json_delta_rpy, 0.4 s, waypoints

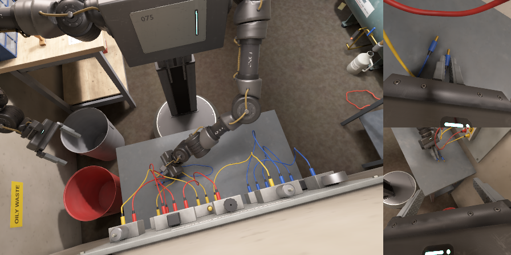R 343 -462 290, 45 58 -68, 89 -29 34, 110. L 463 -179 17, 19 -61 -77, -95 -30 0, 11. Base. Camera 649 -33 1078, -33 4 -94, 22 97 -4

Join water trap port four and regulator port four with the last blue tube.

{"right": {"position": {"x": 0.3, "y": -0.3, "z": 0.0}}, "left": {"position": {"x": -3.7, "y": 1.4, "z": 14.7}, "rotation": {"roll": 0.0, "pitch": 0.1, "yaw": 0.0}, "grip": 0.00}, "base": {"forward": 0.1, "left": 0.0, "turn_left": 0.0}}
